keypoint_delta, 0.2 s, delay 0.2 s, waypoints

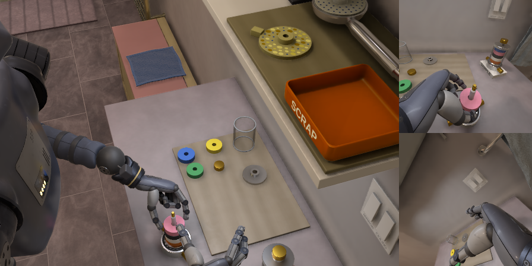R 2 792 507, 0 14 99, 99 12 -1, 96, tips 15 -12 123, 21 106 124, 4 106 125, -13 107 122, -28 104 102. L -95 1037 701, 26 74 -61, -92 0 -39, 37, tips 14 -11 124, 15 -81 126, 6 -45 62, -10 -43 56, -22 -42 51. Camera 1140, -2 72 70, 100 2 0

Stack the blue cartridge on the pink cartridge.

R500500500 L478483539512500496525501522t501507500i500491500m500501510r500502507l500502506
